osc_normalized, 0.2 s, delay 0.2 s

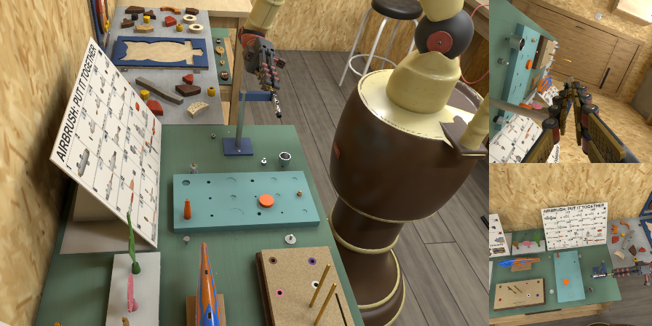R 438 -13 169, -6 100 0, -37 -2 93, 7. Base. Camera 634 854 713, -13 -72 -68, -99 9 10

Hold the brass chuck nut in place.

[0.000, 0.000, 0.000, 0.000, 0.000, 0.000, 0.72, 0.000, 0.000, 0.000]
